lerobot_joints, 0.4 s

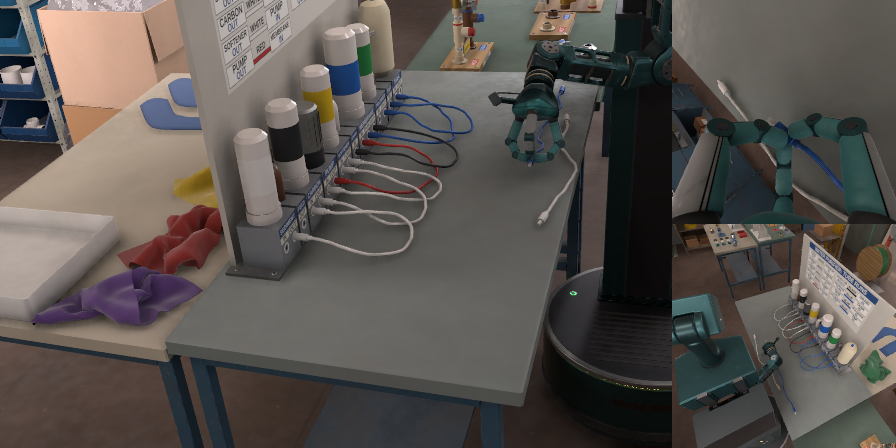R joints 71 -6 111 69 -75 111, 356 -254 41, 57 -2 -82, -82 2 -57, 6, tips 0 -5 128, 12 7 136, -13 7 136. Torso joints 702. Base. Camera 1940 -53 850, -80 -33 -50, -31 94 -12
{"j1.pos": 71.1, "j2.pos": -5.7, "j3.pos": 111.1, "j4.pos": 69.4, "j5.pos": -74.9, "j6.pos": 110.8, "grip.pos": 4, "thumb_x.pos": 0.0, "thumb_y.pos": -5.2, "thumb_z.pos": 128.2, "index_x.pos": 12.4, "index_y.pos": 7.2, "index_z.pos": 136.2, "middle_x.pos": -12.9, "middle_y.pos": 7.4, "middle_z.pos": 136.2, "t1.pos": 702.3, "forward.pos": 0.0, "left.pos": 0.0, "turn_left.pos": 0.0}

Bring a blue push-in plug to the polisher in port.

{"j1.pos": 72.8, "j2.pos": -5.6, "j3.pos": 111.0, "j4.pos": 70.0, "j5.pos": -70.4, "j6.pos": 110.9, "grip.pos": 0, "thumb_x.pos": 0.0, "thumb_y.pos": -6.1, "thumb_z.pos": 130.1, "index_x.pos": -1.0, "index_y.pos": -0.8, "index_z.pos": 124.9, "middle_x.pos": 0.6, "middle_y.pos": -0.6, "middle_z.pos": 124.7, "t1.pos": 702.3, "forward.pos": -0.1, "left.pos": 0.0, "turn_left.pos": 0.0}
